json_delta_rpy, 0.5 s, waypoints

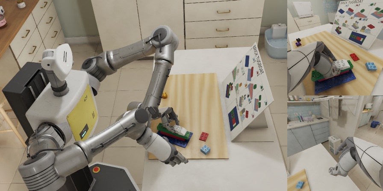R 601 -153 251, 37 43 -82, 76 -65 0, 33, tips 13 17 134, 16 85 135, 7 47 80, -11 43 71. L 514 120 76, 50 -10 -86, -19 -98 0, 14, tips 15 -28 134, 16 -69 135, 7 -48 68, -11 -46 60. Camera 791 -843 1216, -29 68 -68, 95 29 -11

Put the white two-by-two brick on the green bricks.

{"right": {"position": {"x": -0.3, "y": 0.5, "z": 0.2}, "thumb": {"thumb_x": 0.3, "thumb_y": 0.0, "thumb_z": 0.0}, "index": {"index_x": 0.0, "index_y": 0.1, "index_z": 0.0}, "middle": {"middle_x": 0.0, "middle_y": 0.3, "middle_z": -0.3}, "ring": {"ring_x": 0.0, "ring_y": 0.0, "ring_z": 0.1}}, "left": {"position": {"x": -0.4, "y": -1.0, "z": -13.3}, "rotation": {"roll": 0.1, "pitch": 0.1, "yaw": 0.0}, "grip": 0.01, "thumb": {"thumb_x": 2.5, "thumb_y": -36.1, "thumb_z": -14.0}, "index": {"index_x": 7.0, "index_y": 34.9, "index_z": -16.0}, "ring": {"ring_x": 0.0, "ring_y": 0.0, "ring_z": -0.1}}}
